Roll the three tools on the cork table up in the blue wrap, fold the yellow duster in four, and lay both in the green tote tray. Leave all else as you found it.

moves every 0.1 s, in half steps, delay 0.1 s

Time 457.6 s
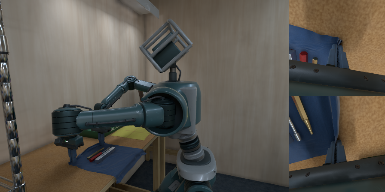C509 R435607494498600496408500539002e476519552 L412606447501600504408499539002e442536378

hold
hold
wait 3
R493496505 L494498501
R482488508 L483490504
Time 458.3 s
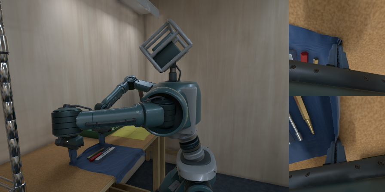C509 R436607494498600496408499539002e476519552 L412606447501600504408499539002e442536377

R464488517 L464488515
R452494523e494502491 L450494522
R446500525e490510488 L444500525
R444500525 L444500523
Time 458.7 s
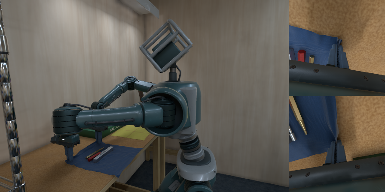C509 R429605497498600496408500539002e475519551 L405605450502600504408500539002e440536383

R446500525 L444498523
R448498524 L446500523
R462500516 L460500516
R475500511 L476500509
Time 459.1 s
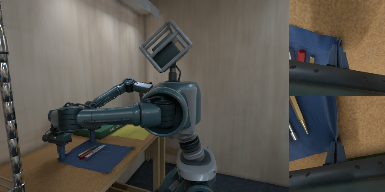C509 R417605502498600496408500539002e473523549 L394604455502600504408500539002e438538394

hold
hold
hold
hold
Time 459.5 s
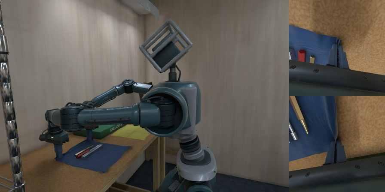C509 R414605504498600496408500539002e472524548 L391604456502600504408500539002e438538397

R513482495 L516482493
R529464488 L532466484
R538458484 L541460480
R543466483 L543468481
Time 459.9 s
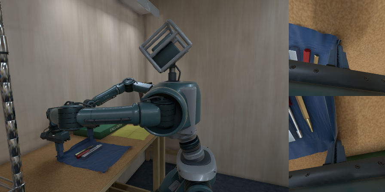C509 R417601502498600496408500539002e474521549 L394601454502600504408500539002e438536393

R547476479 L547474479
R552482476 L554482477
R556488475e513472507 L558488476
R558494476 L561494474
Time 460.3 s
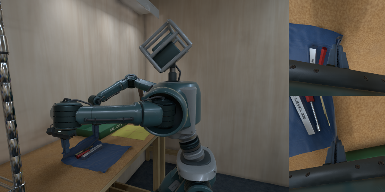C509 R426596499498600496408500539002e477515552 L403595450501600504408500539002e440532382

R556502475 L558500476
R552510478 L554506477
R543516483 L545514481e513500470
R534522485 L536522483e511500476
